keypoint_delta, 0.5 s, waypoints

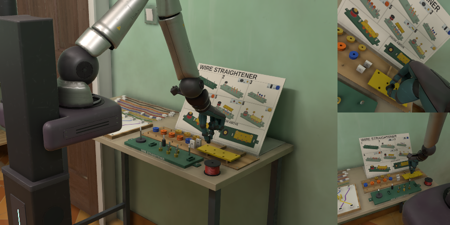R 144 556 1495, 0 100 0, 70 0 71, 1, tips 14 35 125, 16 58 127, 7 44 68, -10 41 61, -22 40 55. Base. Camera 632, 0 30 95, 100 0 0

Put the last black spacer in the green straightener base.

R431495493502500502496500496t502507499i501493498m500500500r500500500l500500500 B500500500
